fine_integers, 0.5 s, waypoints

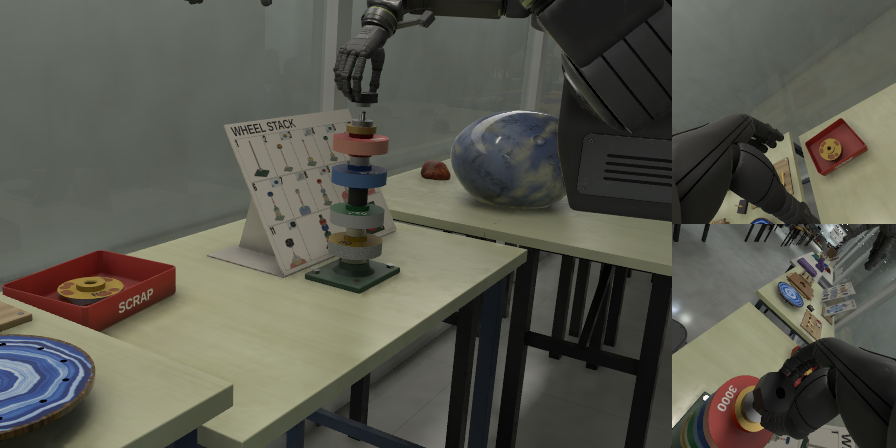R 473 -396 1081, 0 0 -100, 29 96 0, 40, tips 13 15 104, 18 67 105, 3 68 105, -10 61 102, -23 63 92. L 566 -53 1225, 0 0 -100, -100 0 0, 81, tips 13 10 103, 18 -89 104, 3 -90 105, -11 -90 102, -24 -88 86. Base. Camera 114 876 1207, 29 -92 -27, -95 -31 5
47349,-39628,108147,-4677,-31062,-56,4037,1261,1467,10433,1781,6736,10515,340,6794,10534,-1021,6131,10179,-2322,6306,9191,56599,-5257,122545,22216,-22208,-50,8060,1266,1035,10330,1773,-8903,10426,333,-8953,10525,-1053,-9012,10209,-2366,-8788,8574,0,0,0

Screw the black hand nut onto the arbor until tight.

47484,-39725,106434,-5082,-30982,-73,2545,1499,4397,9589,1724,4902,10128,382,5736,10248,-1022,6123,10180,-2315,6294,9191,56600,-5261,122544,22215,-22207,-46,8060,1266,1035,10330,1773,-8903,10426,333,-8953,10525,-1053,-9012,10209,-2366,-8788,8574,-4,0,2
